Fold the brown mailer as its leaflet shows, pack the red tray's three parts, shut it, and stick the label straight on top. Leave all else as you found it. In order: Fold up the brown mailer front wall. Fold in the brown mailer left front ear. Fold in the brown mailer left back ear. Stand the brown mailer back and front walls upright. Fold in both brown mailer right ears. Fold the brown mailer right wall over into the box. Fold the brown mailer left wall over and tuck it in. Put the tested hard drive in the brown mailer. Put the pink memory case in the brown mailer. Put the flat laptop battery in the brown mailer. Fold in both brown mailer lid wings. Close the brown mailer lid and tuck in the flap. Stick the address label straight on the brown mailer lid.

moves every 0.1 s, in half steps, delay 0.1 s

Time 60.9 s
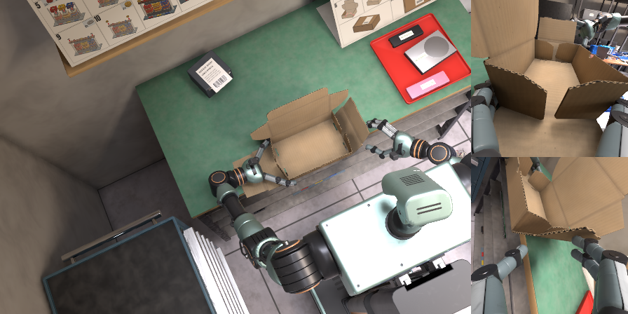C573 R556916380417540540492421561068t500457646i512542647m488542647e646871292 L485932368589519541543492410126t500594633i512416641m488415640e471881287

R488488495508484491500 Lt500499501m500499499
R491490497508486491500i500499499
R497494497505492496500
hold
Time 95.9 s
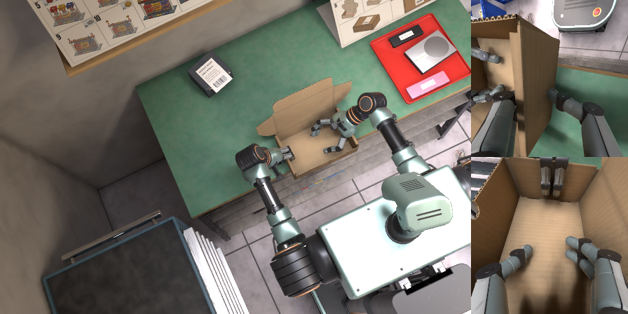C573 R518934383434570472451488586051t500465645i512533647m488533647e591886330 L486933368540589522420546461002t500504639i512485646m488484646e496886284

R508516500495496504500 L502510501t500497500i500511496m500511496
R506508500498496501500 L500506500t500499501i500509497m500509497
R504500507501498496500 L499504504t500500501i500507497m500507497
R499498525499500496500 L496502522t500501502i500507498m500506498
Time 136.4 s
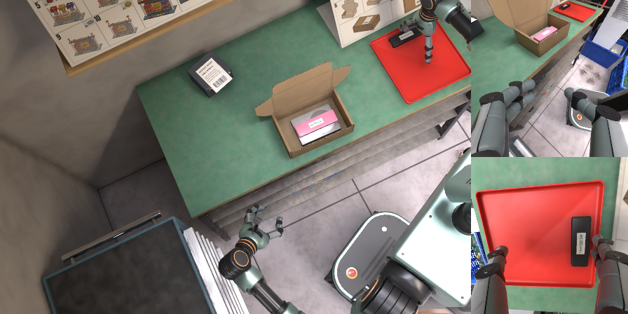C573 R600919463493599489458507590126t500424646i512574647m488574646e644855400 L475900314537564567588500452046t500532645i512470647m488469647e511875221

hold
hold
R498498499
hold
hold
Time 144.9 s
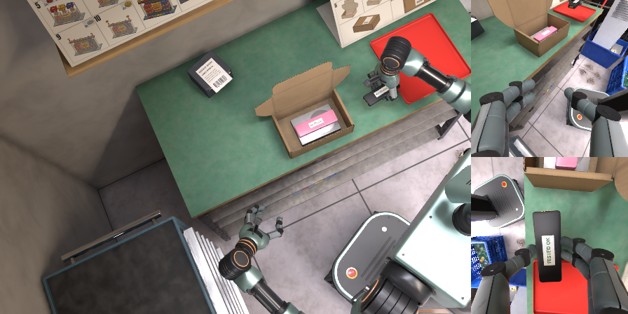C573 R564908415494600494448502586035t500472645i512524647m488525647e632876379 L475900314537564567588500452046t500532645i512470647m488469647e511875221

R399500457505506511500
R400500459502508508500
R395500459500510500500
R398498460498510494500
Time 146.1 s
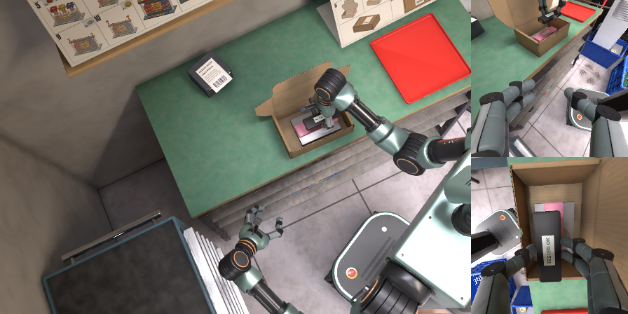C573 R517909396491599496461500592035t500472645i512524647m488525647e582877352 L475900314537564567588500452046t500532645i512470647m488469647e511875221

R502500501
R503500503
hold
hold
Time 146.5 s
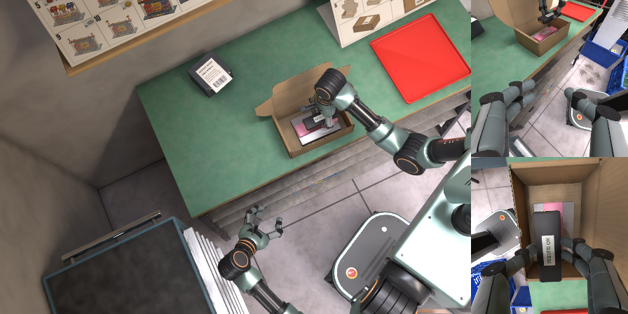C573 R517910397491599496461500592035t500472645i512524647m488525647e582877353 L474901314537564567588500452046t500532645i512470647m488469647e511875221

hold
hold
R499520511
R496546520
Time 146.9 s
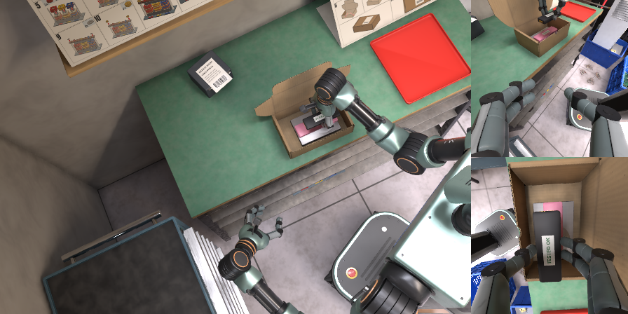C573 R517910397491599496461500592035t500472645i512524647m488525647e582877353 L475900314537564567588500452046t500532645i512470647m488469647e511875221

R496562516
R500560506
R504546499
R503528497
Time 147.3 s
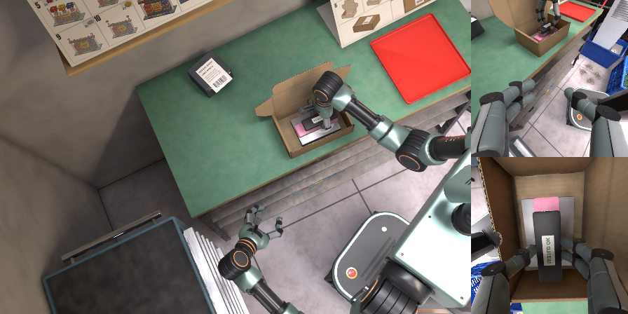C573 R516923400491600496461501592035t500472645i512524647m488525647e584877355 L474901314537564567588500452046t500532645i512470647m488469647e511875221

R502512499
hold
R502498499
hold
hold
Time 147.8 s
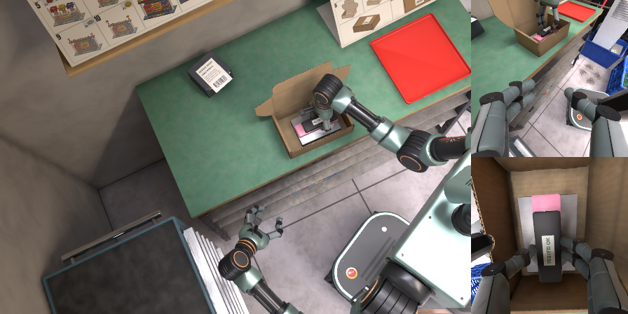C573 R516926400491599496461500592035t500472645i512524647m488525647e585878355 L475901314537564567588500452046t500532645i512470647m488469647e511875221

hold
hold
R503498497
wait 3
Rt500506499i500495499m500496499
R502496501t500499500i500499500m500499500
R502494499t500498500i500502500m500502500
R502488499t500498500i500503500m500503500
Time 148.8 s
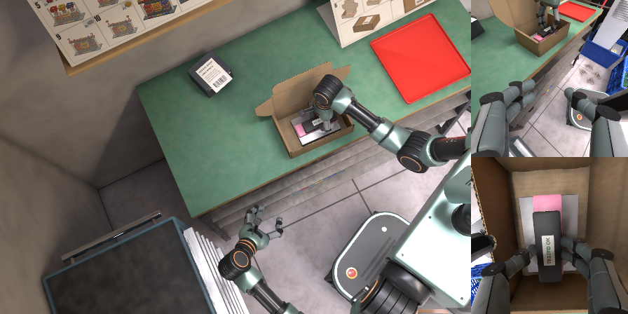C573 R516926399491599496461500592036t500471646i512525647m488525647e585878354 L475900314537564567588500452046t500532645i512470647m488469647e511875221

R502464499t500497500i500504500m500504500
R504438501
R514426498t500499500i500504500m500503500
R525432494499498502500
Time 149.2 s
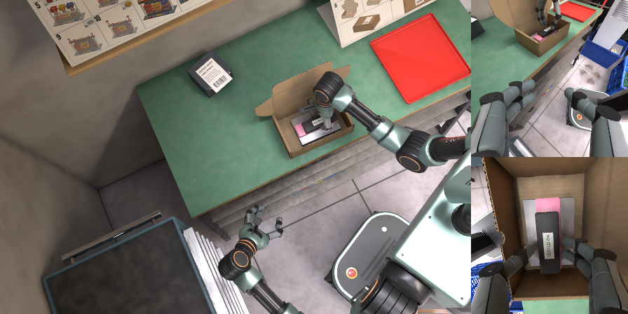C573 R516919399490599496461500592043t500468646i512528647m488528647e584877354 L475900314537564567588500452046t500532645i512470647m488469647e511875221

R538452493491488517500m500502500
R544472495481480533500
R551480497475476541500
R549480498472476544500
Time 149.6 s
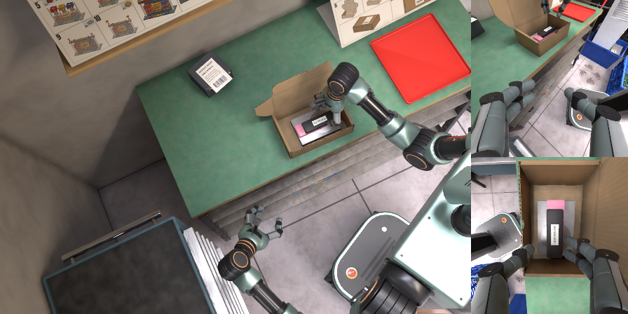C573 R523908398479597489454500589046t500468646i512531647m488531647e593881358 L474901314537564567588500452046t500532645i512470647m488469647e511875221

R549480496470478547500
R548480494468480545500
R548480492465482544500
R544482493467486542500
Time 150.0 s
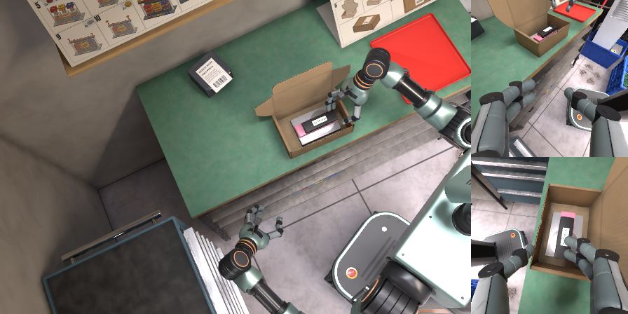C573 R532904396454582465439500580046t500468646i512531647m488531647e621881372 L475900314537564567588500452046t500532645i512470647m488469647e511875221

R530488497477492526500
R513494500
hold
hold
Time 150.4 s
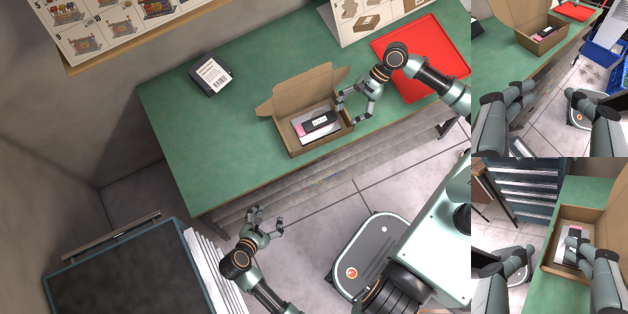C573 R538901395443565450434500575046t500468646i512531647m488531647e635876378 L475900314537564567588500452046t500532645i512470647m488469647e511875221

hold
R502498499501500502500
B500502496
B501507486
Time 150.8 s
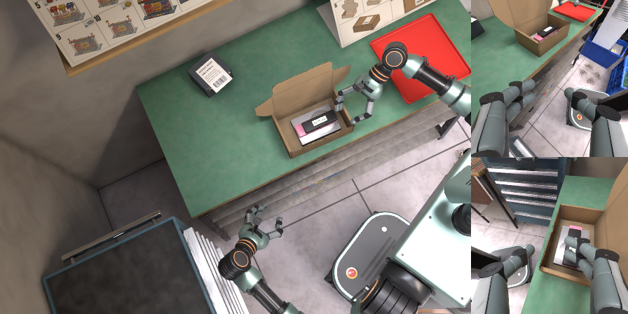C573 R538901395443564450434500575046t500468646i512531647m488531647e635876378 L475900314537564567588500452046t500532645i512470647m488469647e511875221

B503514471
B505521456
B506526443
B506530435
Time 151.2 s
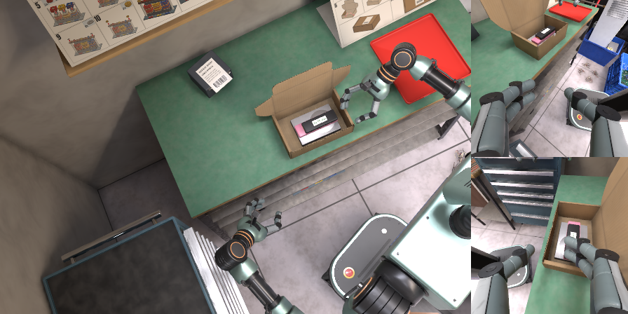C573 R543901396439564454440500580046t500468646i512531647m488531647e638876372 L474900320542564564584500445046t500532645i512470647m488469647e502875225

R501498498 B507533429
B508535426
B508534428
B507530434
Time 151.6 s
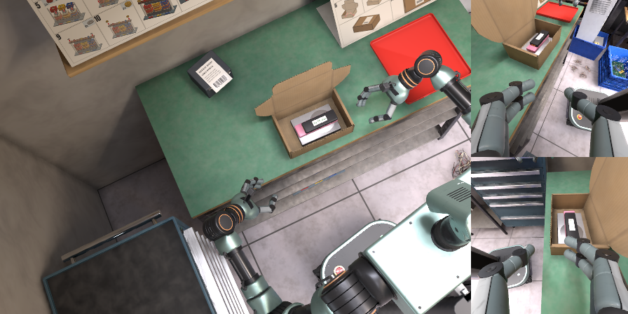C573 R556901396431564468457500590046t500468646i512531647m488531647e645876353 L473900336554564554571500429046t500532645i512470647m488469647e482875237

B506526442
B505521455
B503515468
B501507484
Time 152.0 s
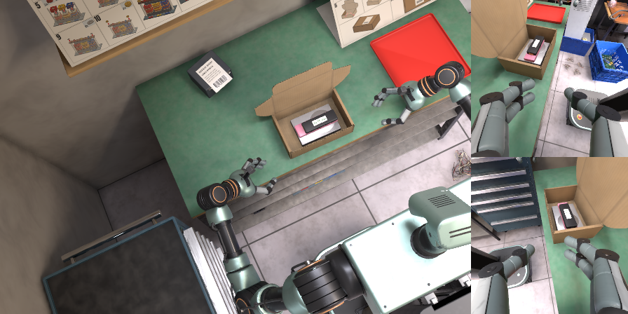C573 R566901395426564480474500596046t500468646i512531647m488531647e647876337 L473901349563564544558500418046t500532645i512470647m488469647e466875250

hold
hold
hold
hold
